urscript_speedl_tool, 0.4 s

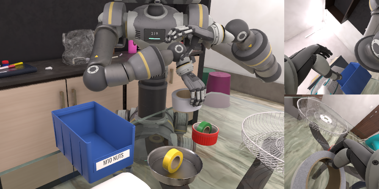R 214 326 837, 9 99 11, 58 3 -81, 12, tips 13 24 105, 19 48 106, 3 48 105, -11 47 103, -24 44 92. L 108 117 756, -69 71 -14, 69 71 14, 66, tips 13 0 105, 17 -78 106, 3 -78 105, -10 -79 102, -23 -79 90. Camera 432, 1 34 94, 100 -3 0

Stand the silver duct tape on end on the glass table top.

speedl(in_tool([0.101, -0.007, 0.152, 0.13, -0.34, -0.20]), a=5) # right
rq_move(254) # right
set_thumb([0.000, 0.000, 0.000]) # right
set_index([0.000, 0.000, 0.000]) # right
set_middle([0.000, 0.000, 0.000]) # right
set_ring([0.000, 0.000, 0.000]) # right
set_little([0.000, 0.000, 0.000]) # right
speedl(in_tool([0.000, 0.000, 0.000, 0.00, 0.00, 0.00]), a=5) # left
rq_move(48) # left
set_thumb([0.000, 0.000, 0.000]) # left
set_index([0.000, 0.000, 0.000]) # left
set_middle([0.000, 0.000, 0.000]) # left
set_ring([0.000, 0.000, 0.000]) # left
set_little([0.000, 0.000, 0.000]) # left
